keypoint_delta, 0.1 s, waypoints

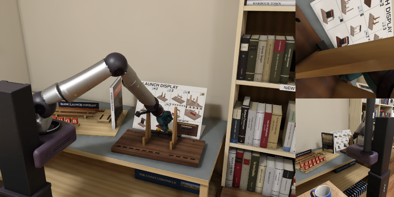R 100 728 1430, 40 92 -6, 16 0 99, 26, tips 12 16 125, 15 70 126, 6 44 74, -10 40 66, -21 39 59. Base. Camera 802, 0 36 93, 100 1 0

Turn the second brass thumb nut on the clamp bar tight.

R519500462502500509499500492t503508499i500500500m500500499r500500500l500500500 B500500501
